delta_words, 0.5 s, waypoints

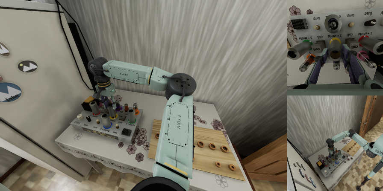R -201 408 424, 0 100 -1, -94 0 33, 41. Base. Head 20 38. Camera 565, 0 62 79, 100 0 0

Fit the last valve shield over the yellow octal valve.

R down 28 tipaway 0 close 10 B499501500 E504500
